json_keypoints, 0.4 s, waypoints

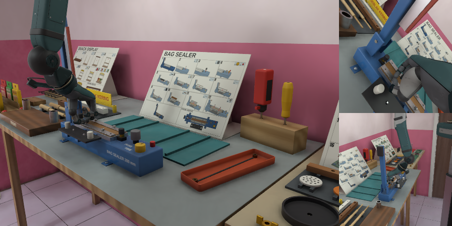R 376 -252 869, -1 -7 -100, 81 -58 3, 0, tips 17 36 105, 19 55 108, 7 44 70. Base. Camera -499 -459 1138, 96 -5 -26, -6 -100 -1
{"arm": {"points": [377.4, -243.4, 988.9, 367.8, -245.8, 868.9, 384.0, -257.4, 869.5], "thumb": [17.0, 36.5, 105.3], "index": [18.6, 54.8, 108.1], "middle": [6.7, 43.6, 69.8]}, "base": [0.0, 0.0, 0.000]}

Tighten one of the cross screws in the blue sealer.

{"arm": {"points": [377.3, -243.3, 988.8, 366.4, -244.9, 868.7, 385.4, -258.5, 869.4], "thumb": [16.9, 33.7, 105.1], "index": [20.5, 60.3, 107.8], "middle": [6.7, 43.6, 69.0]}}
